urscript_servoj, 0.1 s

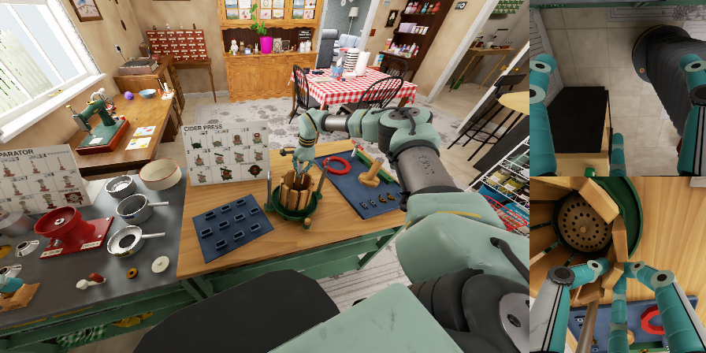R joints 96 45 -117 67 -100 83 -143, 584 -389 147, 1 2 -100, 75 -66 -1, 11, tips 0 -20 148, 8 7 147, -8 7 147. L joints 102 80 -69 131 -126 148 -73, 293 379 363, 0 0 -100, 36 -93 0, 142, tips 0 82 147, 71 -41 147, -71 -41 147. Torso joints 429. Base. Head -22 43. Camera 102 -30 669, 68 -27 -69, -37 -93 0
servoj([1.6757, 0.7815, -2.0396, 1.1759, -1.7397, 1.4458, -2.4987]) # right
rq_move(236) # right
set_thumb([0.000, -0.020, 0.148]) # right
set_index([0.008, 0.007, 0.147]) # right
set_middle([-0.008, 0.007, 0.147]) # right
servoj([1.7805, 1.3996, -1.2079, 2.2870, -2.1975, 2.5808, -1.2774]) # left
rq_move(0) # left
set_thumb([0.000, 0.082, 0.147]) # left
set_index([0.071, -0.041, 0.147]) # left
set_middle([-0.071, -0.041, 0.147]) # left
set_torso([0.429])
set_base([0.000, 0.000, 0.0000])
set_head([-0.3773, 0.7532])

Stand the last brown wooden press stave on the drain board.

servoj([1.6753, 0.7819, -2.0397, 1.1773, -1.7403, 1.4445, -2.4971]) # right
rq_move(216) # right
set_thumb([0.000, -0.025, 0.147]) # right
set_index([0.016, 0.010, 0.147]) # right
set_middle([-0.015, 0.010, 0.147]) # right
set_base([0.000, 0.000, 0.0004])
